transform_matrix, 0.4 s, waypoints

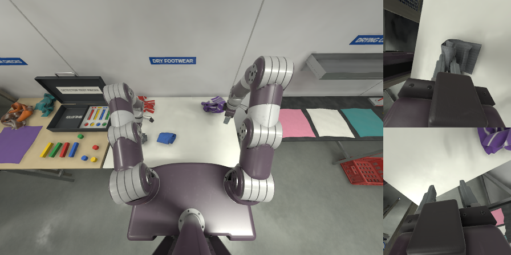R 471 -226 1013, 1 0 -100, 94 -35 1, 60. L 378 368 913, -57 19 -80, 82 18 -54, 15. Base. Head 0 60. Camera 11 1 1690, 50 0 -87, 0 -100 0
right matrix: 0.346 0.938 0.010 0.471 0.938 -0.346 -0.001 -0.226 0.002 0.010 -1.000 1.013; gripper: 0.060
left matrix: -0.044 0.823 -0.566 0.378 0.964 0.184 0.193 0.368 0.263 -0.538 -0.801 0.913; gripper: 0.015
base: 0.000 0.000 0.000
head: 0.000 1.048

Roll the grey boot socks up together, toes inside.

right matrix: 0.346 0.938 0.009 0.471 0.938 -0.346 -0.001 -0.226 0.003 0.009 -1.000 1.013
left matrix: 0.004 0.691 -0.723 0.399 0.973 0.163 0.161 0.373 0.229 -0.705 -0.672 0.904; gripper: 0.008
